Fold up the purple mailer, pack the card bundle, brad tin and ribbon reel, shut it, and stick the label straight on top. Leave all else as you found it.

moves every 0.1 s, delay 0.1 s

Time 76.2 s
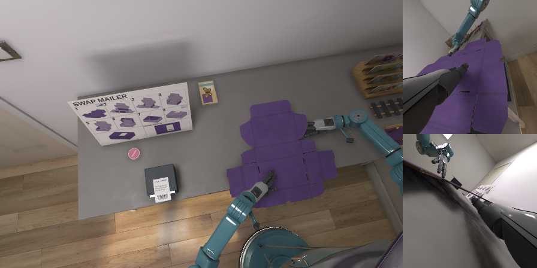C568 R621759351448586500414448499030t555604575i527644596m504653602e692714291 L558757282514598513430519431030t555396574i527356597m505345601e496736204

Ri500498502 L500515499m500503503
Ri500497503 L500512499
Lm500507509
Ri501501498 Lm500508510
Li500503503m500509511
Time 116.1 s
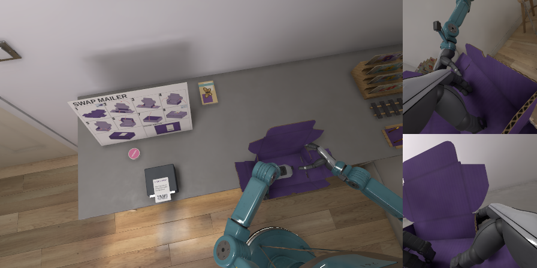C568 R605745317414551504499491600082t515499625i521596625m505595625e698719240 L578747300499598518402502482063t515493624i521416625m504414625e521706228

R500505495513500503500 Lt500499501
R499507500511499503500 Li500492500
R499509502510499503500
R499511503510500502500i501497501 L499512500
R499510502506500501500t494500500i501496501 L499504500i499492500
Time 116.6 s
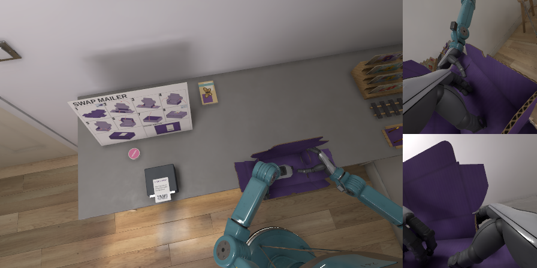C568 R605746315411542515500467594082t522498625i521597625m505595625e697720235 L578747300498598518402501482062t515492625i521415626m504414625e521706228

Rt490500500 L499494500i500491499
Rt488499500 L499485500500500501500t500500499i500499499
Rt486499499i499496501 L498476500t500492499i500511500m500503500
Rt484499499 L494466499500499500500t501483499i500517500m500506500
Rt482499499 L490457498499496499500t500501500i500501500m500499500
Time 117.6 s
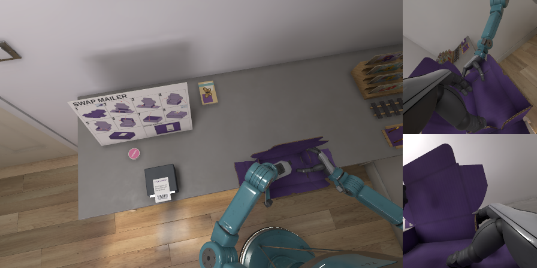C568 R605746315410540516501465594082t523498625i521596625m505595625e697721235 L566720294503599510411508456062t515492624i521415625m504414625e510700225

Rt475501497i501496501 L464481482493472489500
Rt474501497 L464486481494472488500
Rt473501496 L465492480497472488500
Rt472501496 L465503479501472489500
Rt471502496 L465513479505472489500e493509432
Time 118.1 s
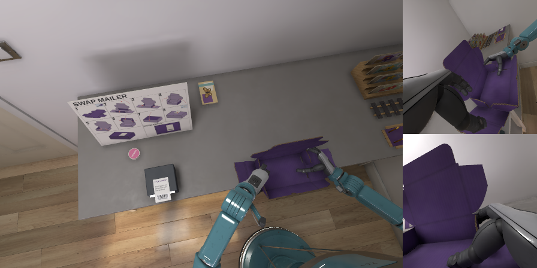C568 R605746315409539516501466594082t521498624i520596625m505595625e697721235 L547712283521597509448518416063t515492624i521414625m504414625e497701205

Rt470502496 L466520478508472489500e503511425
Ri502495501 L467523477510472490500e514511425
Rt470502495 L469524478509474491500e525512432
Rt470502495 L471523480508476492500e533513444
L478518484506481494500
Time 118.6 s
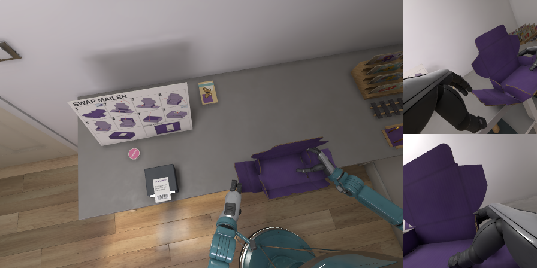C568 R605746315409539516502466594082t519498624i521595626m505595625e696721235 L531721273529590534495536407063t515492624i521414625m504414625e500706167

Rt469503495i502496500 L486513490504488496500
L493508496501494498500
hold
hold
Rt470502495
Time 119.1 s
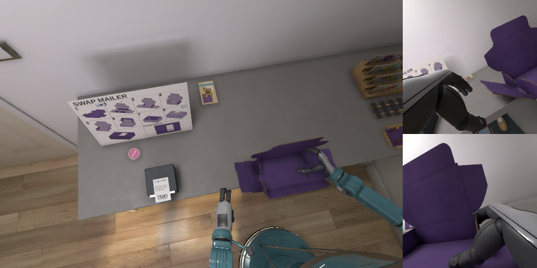C568 R605745315409539515502467594081t519498624i521594625m505595625e696721235 L524726269527585545516542411063t515492624i521414625m504414625e510710155

L500501501500500500500
hold
Rt471502495i502498501 L504507502
L511518504500498500500
L515524505496497499500
L513523506491497498500
L509519507486497497500
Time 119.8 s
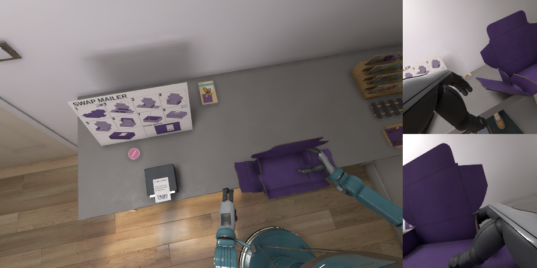C568 R605746315409539515502467594082t518498624i521596625m505595625e696721235 L528732270526586544519540410063t515492624i521414625m504414625e516714156

L506515507483497496500
L509513507484497496500
Rt471502496 L516513507489497497500
L524513507494497499500
L529514507497496500500
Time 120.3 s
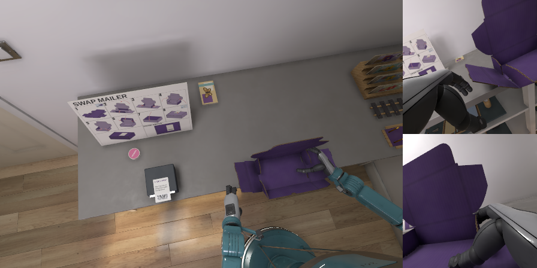C568 R605745315409539515502467594082t518498624i521596625m505595625e696721235 L534741272530593523526515405063t515492624i521414625m504414625e519720168

L530507507499495500500
Rt471501495i501496501 L527496505500495500500i501499500
L524488504502493501500
L521488502504489502500
L519490501506485503500e531505495
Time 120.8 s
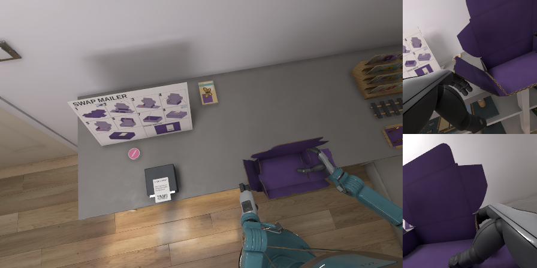C568 R605746315409539515501467594082t519498624i521596625m505595625e697721235 L548742275527593524535514407063t515492624i521414625m504414625e534726173

Rt472501496 L519492500507484504500e523502493
L519495500508484505500e522501493
Ri501496501 L520496500509485507500e525500492
L519496504508490506500e517500499
L517497511e502502512
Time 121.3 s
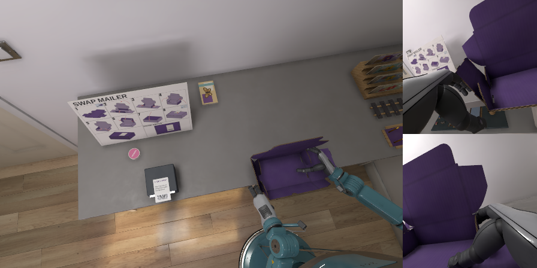C568 R605745315409539515501467594082t519498625i521595626m505595625e697721235 L556738275513591541557527422064t515493624i521413625m504414625e549728169

L512499519499503501500i502502501e488504526
Rt472501495 L507499525496506500500e479503536
Rt473499495 L505498526495508499500i503503501e476501539
Ri504489502 L505498525495509500500e475498537
Rt473494495i504485504m500501500 L507497520499509504500i504503500e478497526
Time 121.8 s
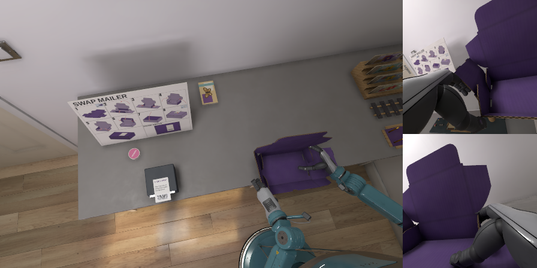C568 R607745317409539516503467594081t518503625i518603623m504595625e698720236 L560736283512589544561529426064t515493624i517412625m504414625e543728180

Rt473492494i505482504 L510496511505509510500i505503500e485497509
Rt473490494i505480505 L515496505508510515500i506503500
Rt473488494i506477505 L520496503508509518500i507503501
Rt472487493i506476505 L525498505504509519500
Rt474489493i506479503 L522499507498508519500i507502501
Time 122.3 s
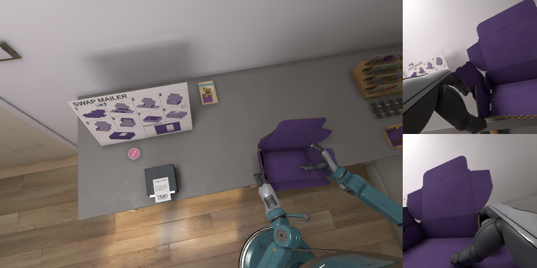C568 R607745317409538517504467594081t517502625i518600624m504596625e698720235 L562734287507584554549544425065t514494624i519414625m504414625e536727181

Ri505485502 L519503507492510515500
Ri504488501 L519507509487511510500e499499529
Ri503491501 L516510510483511506500e491495537
Rt473495494i502493501 L512512509481510504500t502498500e492493538
Rt472496494i502495501 L506515507480508502500i499502500e496493532
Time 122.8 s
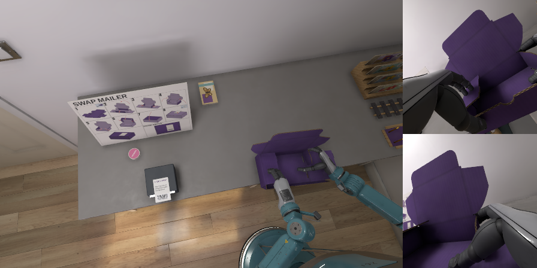C568 R606745316409538516503467594080t517497624i523588626m504596625e697721235 L571734290495589545528545415065t514494624i525414626m504414625e538727193

Rt472497494i501496501 L501517505480506500500i496499499m500502501e493492530
Rt471498493i501496500 L494517502481504498500i496498499e487490525
Ri501496500 L486519499482503498500e485492514
Rt472498493i501496500 L481521494485506498500t500498500m499503502
Ri501498501 L480520490488511499500i499499500m498504503
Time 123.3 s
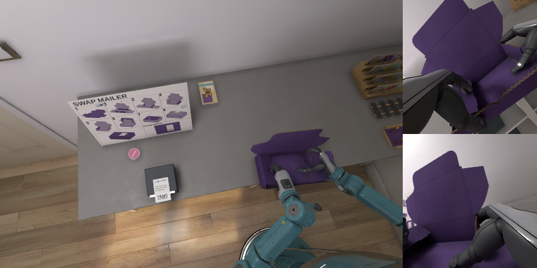C568 R606745316409538516502467594081t517498624i523591626m504596625e696721235 L574738291498598518516519403065t516493624i522415625m506411623e534723208

Rt473497493i500499500 L481519488490515500500t499500500m497504504
Rt475496494i500501500 L482519489492516501500m496506504
Rt477496495i499502500 L483519491492517501500m494509504
Ri499502500 L483518492492517501500t500501500m494513503
Rt480495495i499502499 L483517494492517501500m493516502
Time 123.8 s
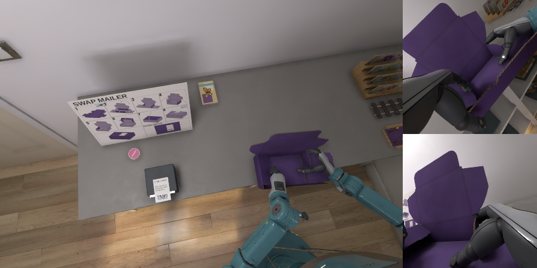C568 R605745315409539516502466594078t518500624i523591626m504596625e696721235 L570739287501599512489512401068t515492624i521414625m509405625e521719204

Rt479494495 L483516497491517502500m494520501
Rt482493496i500502500 L483515499490517503500m494523500
Rt481493496i500502500 L484515501489516504500m495526499
Rt481492496 L484514502489516505500m495528499
Rt482492496 L483514502489517506500m496528498
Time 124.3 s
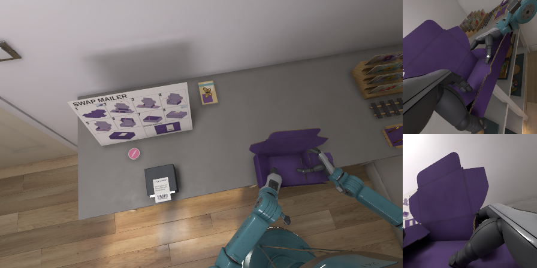C568 R605746315409539516501465594081t520500624i521596626m504596625e696721235 L566739287503600508451509413069t515493624i521414625m505403626e510712206

Rt484491496 L483514502489515506500m498529497
Rt485491496 L483515502490511505500m499529497
Rt485491496i500499500 L485515500491507504500m500528497
Rt486491496
Rt487491496 Lt499497500
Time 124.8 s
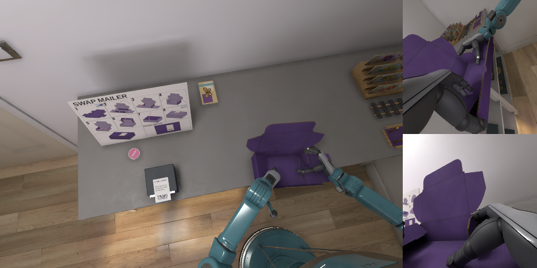C568 R605746315410540516501465594083t523497624i521596625m504596625e696721235 L563739288500600502430501429066t516495624i521414625m502414624e507706213

Rt488491496 Lt499495500
Rt487491496
R500507500t487490497 Lt499494501m501519499
R499504500501500497500t486490497 Lt499493501
R496503499501503497500 Lm501518499
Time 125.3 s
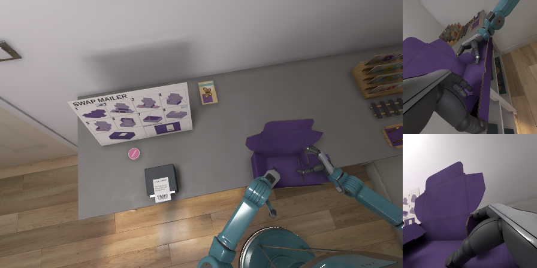C568 R605746315410540517501464593085t525496623i521595625m504596625e696721235 L563739288499600501428500430066t515496624i521414625m501416624e507706214

R493503498500507498500 Lt499492500
R492507497499508498500 Lt499491500m501517499
R493511497500507498500t490494497i500499500 Lt500490500m501516500
R496514497502504498500 Lt501488500m501514500
R497515497 L493514498t501488500m502513500
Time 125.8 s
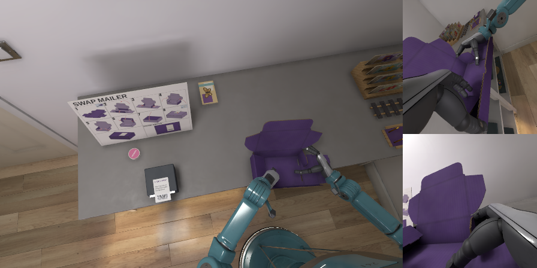C568 R603745315412541525511465593089t521492622i521596625m504596625e687726225 L562739288499600501429500430066t514497624i521414625m502418625e507706213

R497515497 Lt501487500m502512500
Rt486494497 Lt501487500m501512501
R498512499 Lt501486500m501511501
Rt485494497i500497501 Lt501486500m499510501
hold
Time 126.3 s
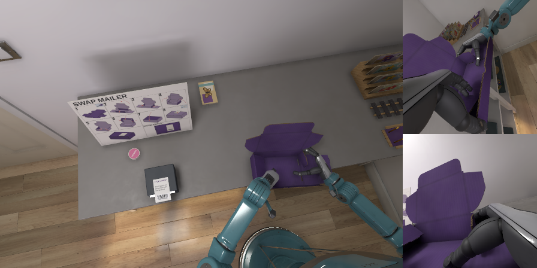C568 R602747314412540526512465593088t527493622i521596625m504596625e685726224 L562739288499600501429500430065t514495624i521414625m505417625e507706213

Lt502486500m498510500
Lt502486500m498510500
Lt502486500m498509500
hold
Rt487506502i500499500m500496500 L494510500497497502500t501495500i500506500
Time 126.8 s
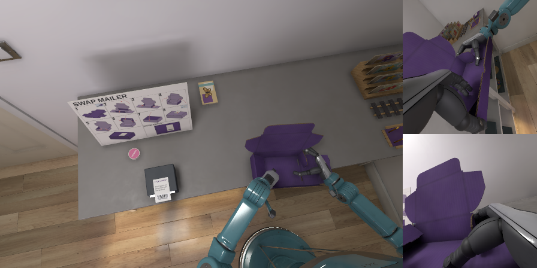C568 R602747314412540527512465593088t527493621i521596625m504596625e685726224 L562740288499600500429499430064t515494624i521414625m505416626e507706213

Rt489516504i500492501 L495507500499494500500t500499500i500511500m499512500
Rt489532503i500482501m500491500 L496504500502490497500i500512500
Rt490543498i499473500m500488499 L496499499505487495500t501486500i500505500m499505499
Rt491530497i499481499m500492499 L497495499507485494500t502470496i500510498m499508497
Rt494522493i500479496m500484498 L499494499509484494500t503460491i499517496m500510496
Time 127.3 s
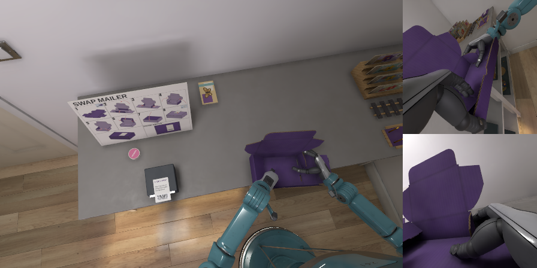C568 R602748314413541526511465593047t524522625i521581626m504586625e685726224 L562740288504600505437506422054t515491624i521425625m505420626e506709208

Rt497506497m500483499 L501494500510485494500t502470492
Rt499495501i500489498m500488500 L502496500511485495500t502477492i500517496m500515498
Rt500490503i500494499 L502498501511485496500t498521506i501488504m500499503
Rt500491503i500496500 L503499501511486496500t497528507i501484504
Rt499492502i500498500m500501501 L503499501508488497500t497530505i501483503
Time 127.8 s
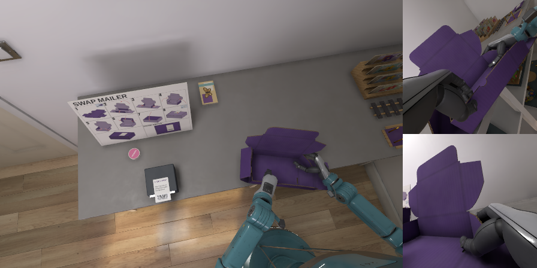C568 R602749314413542527512463592018t519535622i521569625m504568624e685727223 L563737288510596526463527411007t517460620i521441623m504434623e511716195

R499503500500500500500t497496502i500497500m500499501 L501500501504493498500t499517501i500495500
Rt495496501 Lt500501500
Ri500498500 Lt501493500i500502500
R500500500500500500500t495496501 L500500500t501491499i500501500
Lt501492499
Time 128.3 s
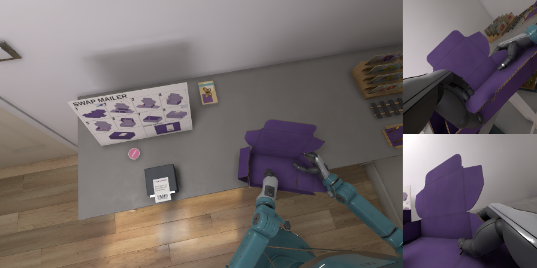C568 R602749314413541528512463592021t521531623i521568626m504567625e685727223 L563736289510594534474535410043t515485625i521426625m504428625e516720191

Lt501494499
Lt500495499
hold
hold
Rm500501500 L500500501500499500500t501497500
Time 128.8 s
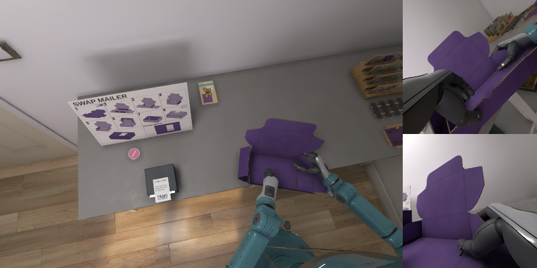C568 R602748314413541528512463592022t520530624i521568626m504567625e684727223 L564736289510594534474535410037t515479624i521427625m504428625e516720191

R500503500i500499500 L502501502502493500500
R500504500t496496501 L504502502504487499500t501498500
L505501502503485499500
L503501502502487500500
L502500502t501499500
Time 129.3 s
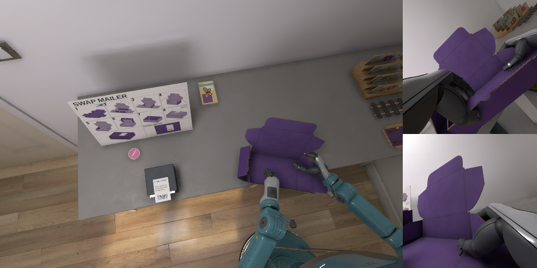C568 R602749314413541528512463592023t520531624i521569626m504568625e684727223 L564737289506592538486539409036t515478624i521427625m504428625e525724188

hold
Lt501499500
hold
Lt501499500
hold
Rt495493501i500501500m500502500 L499502499t501500500i500505500m500505500
R500504501t495483502i500511501m500512501 L498504497499502500500
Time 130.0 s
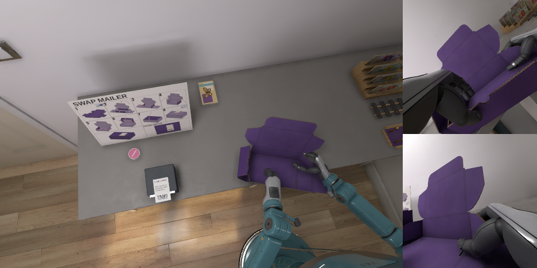C568 R602749314413541528512463592023t520531624i521569626m504568625e685727223 L565736290503592540493540408036t515479624i521427625m504428625e529725187

R500504502t495472501i500522500m500523500 L496507495497504500500i500505500m500505500
R500504502t495469500i500523499m500524499 L494509493497506500500i500505500m500505500
R500505502t493468499m500516499 L494509493497506500500i500505500m500505500
R500506501t490469497 L495507494497505500500i500505500m500505500
R500507501t488470496 L497505496498503500500t499500500i500505500m500505500
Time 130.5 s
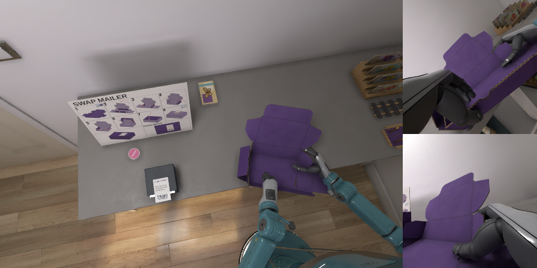C568 R602748315413540528513463592059t523517625i521591626m504592625e685726224 L563739287505593536487537408029t516479624i521434625m505435626e523723186

R500508501t485471494 Li500505500m500505500
R500508501t483472493i501502500 Li500505500m500506500
R500509501t481474493 Li500506500m500506500
R499508500498500497500t480474492 Li500506500m500506500
R498506499495501497500t478475492 Li500506500m500506500
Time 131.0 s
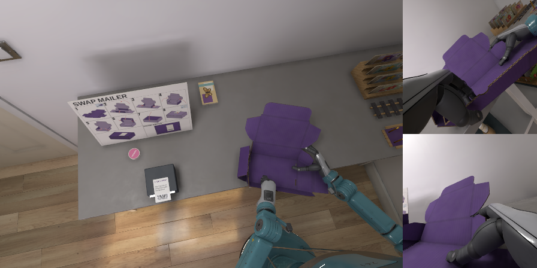C568 R603747317412539528514464592078t526502625i520594626m504595625e685726226 L562741286506594534484535408020t515478624i521443626m505444626e521722185

R498505497493503497500t476477491 Lt500495500i500502499m500501499
R498505496491504497500t486498499i500499500m500499500 Lt501486498i499507497m500503498
R498504496490505497500t491513502i500494501m500496500 Lt501493499i500504499m500502499
R497502496490505497500t495521502i500490501m500494500 Lt502486496i499509497m500505498
R497499498491506498500t496520502i500490501m500495500 Lt502480494i499513495m500508497
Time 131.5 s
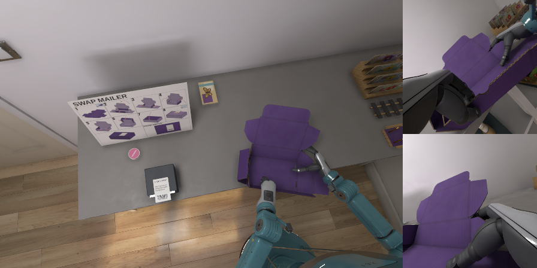C568 R602747316415544527519479596084t519495624i521594626m504594625e678728220 L562741286506594534484534408005t515471624i521451624m505450624e521722185

R498496499490506500500t497497499i500505499m500503500 Lt502479493i498514494m500509497
R498495499490506500500i500509499 Lt502480493i498514493
R498496499490506500500e483500495 Lt502479493i497515493m501508497
R498496499490505500500t500495499m500502500e490500499 Lt502478492
R499496499492504500500e492500501 Li498515492m501508496
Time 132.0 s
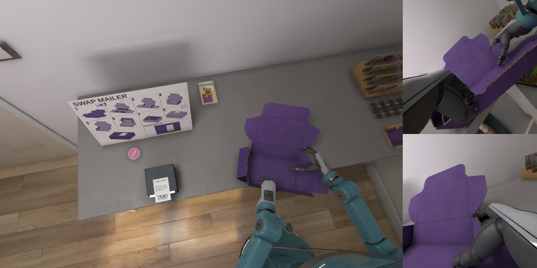C568 R601746315418550527530497595079t515500625i521595626m504594625e665729214 L562741286506594534484535408000t516467623i521455624m504454624e521722185

R499497499495503500500e494499500
hold
R500500500499500500500
hold
hold
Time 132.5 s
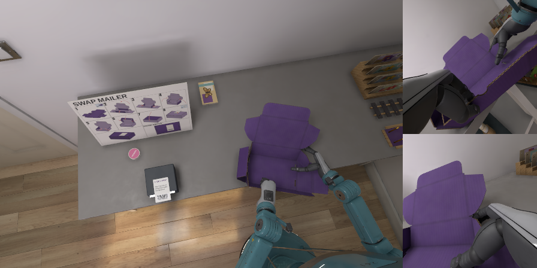C568 R600745315419552526534505594082t515498624i521595626m504595625e663728214 L562741286506594534484535408000t516467623i521455624m504454625e521722185

hold
hold
hold
L501500499
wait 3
R499500502500499500500 L502500499500499500500
R499500503500497500500e513501511 L504500498500497500500
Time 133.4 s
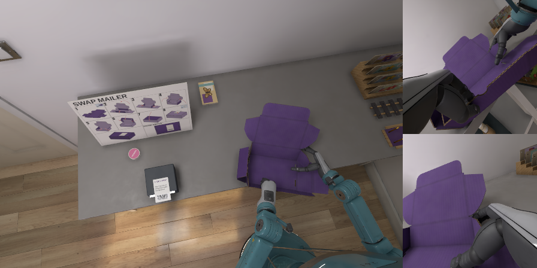C568 R601745315419553526534505594082t515498624i521595626m504595625e663729214 L562741285506594534484535408000t516467623i521455624m504455624e521722185

R499500505500494500500e523501520 L507500497499494500500
R499500507500492500500e528499527 L509500496499491500500
R498499509500489500500e532496534 L511500495500489500500i498514493m501509495
R498500510500488500500e531493537 L512500495500489500500
R498500510500488500500 L512500496500489501500
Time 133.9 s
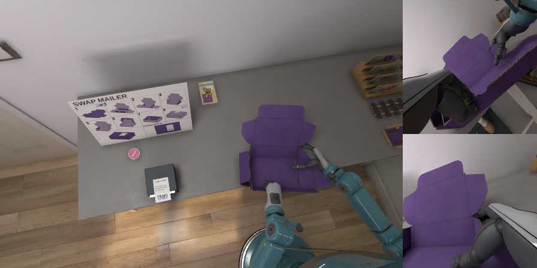C568 R599745318416553514520505598082t515498624i521595626m504595625e675728226 L567741283501594534498534406000t516467623i521455624m504455625e531726183

R497500509500487500500 L511500496500489501500e523504499
R496500508500488500500 L511500496500489500500e514502503
R497500508500491501500 L511500497500490500500e510502506
R498500505500493500500 L509500498500492500500e507501506
R499500503500495500500 L506500498500495500500e503500505
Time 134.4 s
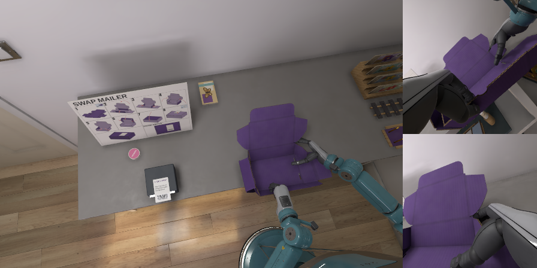C568 R598745322415552498501505600082t515498624i521595626m504595625e686722243 L572741281495594534514534407000t516467623i521455624m503455624e542728183

hold
hold
R500499500
hold
Lt501482494i498510495m502507495
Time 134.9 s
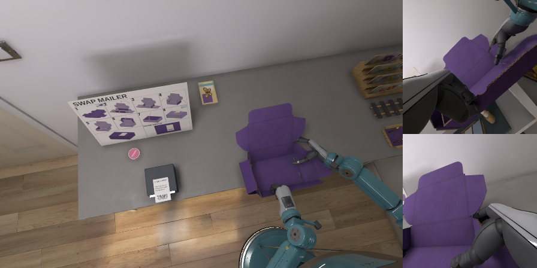C568 R598745322415552494496505600082t515498624i521595626m504595625e688720246 L573741281493594534518535408000t516467623i521455624m503455624e543728184

Lt500494499i499503499m501502499e497500502
L500499499t500501500i500499500m500499500e494499504
L501498498m499499500e493499505
L501497498t500501500i500499501m499498500e493499505
L501493495t500502500i500498501m499498500e496499502
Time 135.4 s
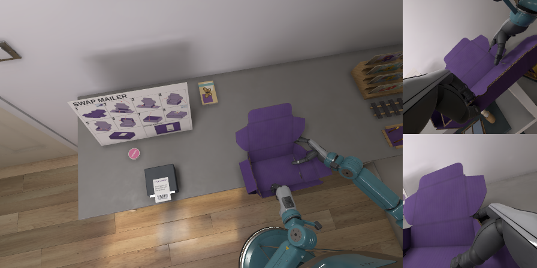C568 R598745322415552494497505600082t515498624i521595626m504595625e688720246 L573740280493594534518535408001t516470624i522454624m503453625e541728185

L501488493t500505499i500494500m499492500e500499500
L502481491499502500500t500510500i500483501m499483501e500500502
L502477492497505500500t500514501i500478501m500480501e498499509
L501479504494514502500t500516501i499478501m501484500
L499483516491523503500t500517500i499479500m502483500
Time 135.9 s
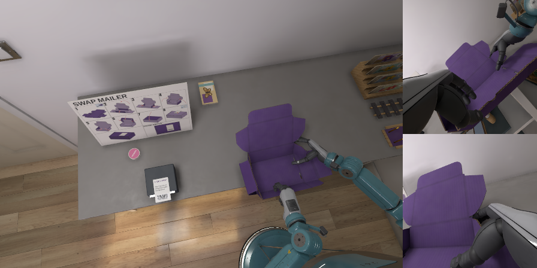C568 R598745322415552494497505600082t515498624i521595626m504595625e688720246 L574732277495595531512532406032t515482624i522435626m502435625e539728187

L498488523489528504500t500515500i500482500m502481500
L497493526489530505500t500508500
L497500528490531505500t500502500
L497507529492531505500t500497500
L496511529493532506500t500496500
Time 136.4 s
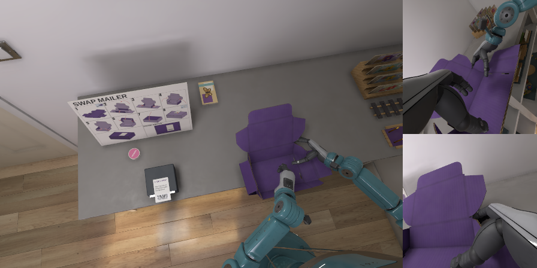C568 R598745323415552494497505600082t515498624i521595626m504595625e688720246 L573728290497599515460513409068t515497624i521414626m504414625e526720209

L496513528494531506500t500496500
L497516523495525504500
L498520516497517503500
L499524508499509502500
L500527502
